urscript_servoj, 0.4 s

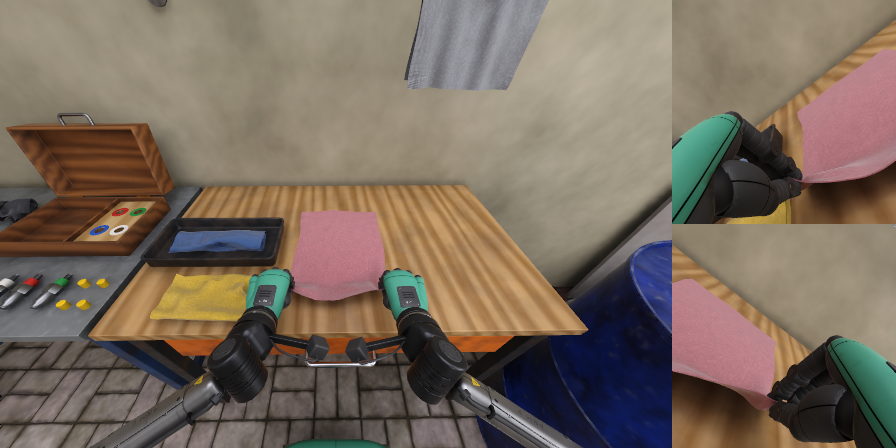R joints 5 43 -44 136 -32 -66 67, 425 -114 860, 52 0 -86, 86 1 52, 0, tips 16 46 124, 24 53 126, 4 48 125, -13 47 121, -28 49 109. L joints 6 42 -45 136 -32 -67 66, 425 110 862, 51 -1 -86, -86 0 -51, 0, tips 17 -44 125, 23 -54 127, 7 -46 125, -13 -47 122, -28 -49 110. Torso joints 250. Base. Head 0 34. Camera 140 0 1311, 75 0 -66, 0 -100 0
servoj([0.0787, 0.7524, -0.7734, 2.3755, -0.5669, -1.1468, 1.1704]) # right
rq_move(255) # right
set_thumb([0.016, 0.046, 0.124]) # right
set_index([0.024, 0.053, 0.126]) # right
set_middle([0.004, 0.048, 0.125]) # right
set_ring([-0.013, 0.047, 0.121]) # right
set_little([-0.028, 0.049, 0.109]) # right
servoj([0.0979, 0.7365, -0.7852, 2.3794, -0.5501, -1.1768, 1.1579]) # left
rq_move(255) # left
set_thumb([0.017, -0.044, 0.125]) # left
set_index([0.023, -0.054, 0.127]) # left
set_middle([0.007, -0.046, 0.125]) # left
set_ring([-0.013, -0.047, 0.122]) # left
set_little([-0.028, -0.049, 0.110]) # left
set_torso([0.250])
set_base([0.000, 0.000, 0.0000])
set_head([-0.0010, 0.6014])

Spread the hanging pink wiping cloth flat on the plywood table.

servoj([0.0490, 0.7646, -0.7833, 2.3798, -0.5654, -1.1547, 1.1773]) # right
set_thumb([0.020, 0.077, 0.107]) # right
set_index([0.019, 0.032, 0.116]) # right
set_middle([0.005, 0.038, 0.120]) # right
servoj([0.0707, 0.7461, -0.8030, 2.3811, -0.5575, -1.1844, 1.1738]) # left
set_thumb([0.020, -0.078, 0.107]) # left
set_index([0.019, -0.032, 0.116]) # left
set_middle([0.005, -0.038, 0.120]) # left
